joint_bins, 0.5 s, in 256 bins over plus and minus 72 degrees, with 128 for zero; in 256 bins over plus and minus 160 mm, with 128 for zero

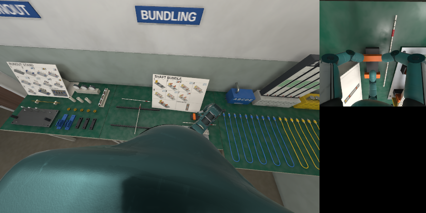R joints 31 27 59 10 -48 164, 526 -252 824, -1 0 -100, -94 33 1, 46, tips 0 -32 137, 27 16 137, -27 16 137. Torso joints 764. Base. Camera 93 17 1640, 46 13 -88, 27 -96 0

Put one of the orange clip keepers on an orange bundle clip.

128 129 123 129 131 127 80 128 128 128 128 128 128 128 128 128 128 128 128 128
